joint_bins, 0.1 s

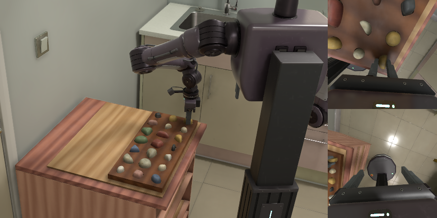R joints -1 1 -31 115 0 -114 31, 373 -44 983, 0 0 -100, 0 -100 0, 110. L joints 44 49 -75 97 -69 -31 31, 390 218 849, 0 0 -100, 99 -12 0, 23. Torso joints 867. Base. Camera -1308 551 1915, 85 -11 -51, -10 -99 5

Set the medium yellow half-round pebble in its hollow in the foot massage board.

128 128 128 128 128 128 128 255 128 128 128 128 128 128 128 87 128 128 128 128
